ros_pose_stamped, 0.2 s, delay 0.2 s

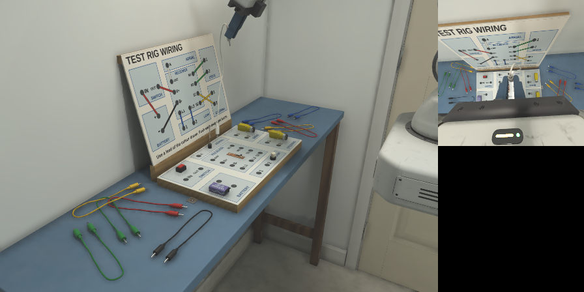R 615 0 1194, 50 3 -87, 3 -100 -2, 10. Base. Camera 91 908 1346, 48 -77 -43, -85 -53 0
pose: {position: {x: 0.6150, y: -0.0005, z: 1.1941}, orientation: {x: -0.966, y: -0.014, z: -0.256, w: 0.012}}
gripper: {position: 0.0105}
base: {forward: 0.0000, left: 0.0000, turn_left: 0.000}

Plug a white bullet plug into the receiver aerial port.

pose: {position: {x: 0.6072, y: -0.0213, z: 1.2383}, orientation: {x: -0.965, y: -0.006, z: -0.263, w: 0.002}}
gripper: {position: 0.0000}
base: {forward: 0.0002, left: 0.0000, turn_left: 0.000}
